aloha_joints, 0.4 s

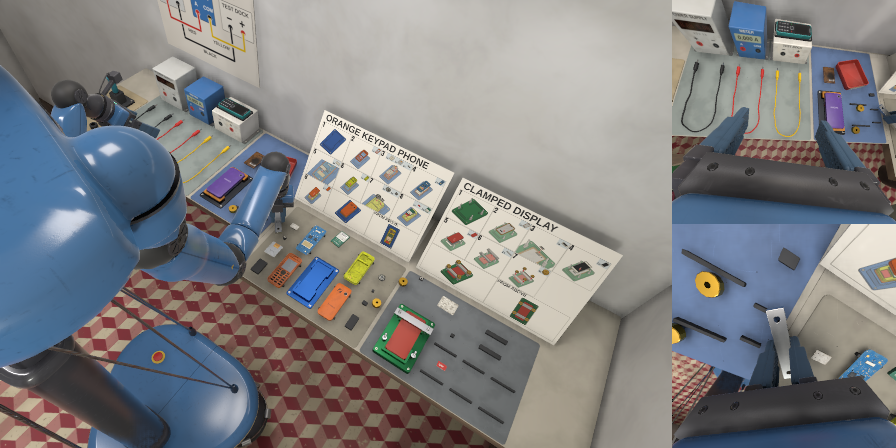R joints -16 19 78 0 -97 158, 534 -83 825, 0 0 -100, 62 -78 0, 19. L joints 29 -5 138 22 -98 154, 452 329 1028, 64 -7 -77, -11 -99 0, 94. Torso joints 713. Base. Camera -91 -599 1879, 54 27 -80, 54 -84 8
[0.513, -0.091, 2.404, 0.390, -1.703, 2.695, 1.00, -0.283, 0.328, 1.367, 0.002, -1.693, 2.751, 0.21, 0.713, 0.000, 0.000, 0.000]

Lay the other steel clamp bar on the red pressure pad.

[0.512, -0.092, 2.405, 0.390, -1.703, 2.695, 1.00, -0.161, 0.253, 1.623, -0.003, -1.877, 2.516, 0.10, 0.713, 0.000, 0.000, 0.000]
